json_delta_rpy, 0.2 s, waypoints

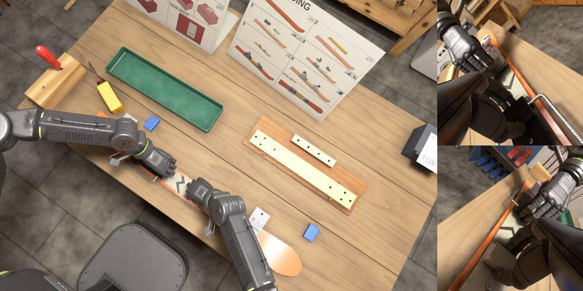R 495 -71 45, 0 0 -100, 0 100 0, 26, tips 13 19 105, 17 57 105, 3 57 106, -11 52 102, -23 53 92. L 495 72 44, 0 0 -100, 0 100 0, 25, tips 13 -21 104, 18 -58 105, 3 -58 105, -11 -54 102, -23 -55 92. Base. Camera 474 -145 972, 20 12 -97, 58 -81 2

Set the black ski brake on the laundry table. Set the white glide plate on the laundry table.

{"right": {"position": {"x": -0.4, "y": 0.4, "z": 15.6}, "grip": 0.13, "thumb": {"thumb_x": 0.4, "thumb_y": 12.9, "thumb_z": -2.7}, "index": {"index_x": -0.3, "index_y": -8.4, "index_z": -2.1}, "middle": {"middle_x": 0.1, "middle_y": -4.4, "middle_z": -1.4}, "ring": {"ring_x": 0.4, "ring_y": -1.5, "ring_z": -0.6}, "little": {"little_x": 0.1, "little_y": -0.2, "little_z": 0.0}}, "left": {"position": {"x": -1.2, "y": -0.3, "z": 15.6}, "rotation": {"roll": -0.1, "pitch": -0.1, "yaw": 0.0}, "grip": 0.12, "thumb": {"thumb_x": 1.0, "thumb_y": -17.5, "thumb_z": -5.0}, "index": {"index_x": -0.7, "index_y": 10.5, "index_z": -3.0}, "middle": {"middle_x": 0.0, "middle_y": 5.5, "middle_z": -2.0}, "ring": {"ring_x": 0.5, "ring_y": 1.4, "ring_z": -0.7}, "little": {"little_x": 0.1, "little_y": 0.1, "little_z": 0.0}}, "base": {"forward": 0.0, "left": 0.1, "turn_left": 0.0}}
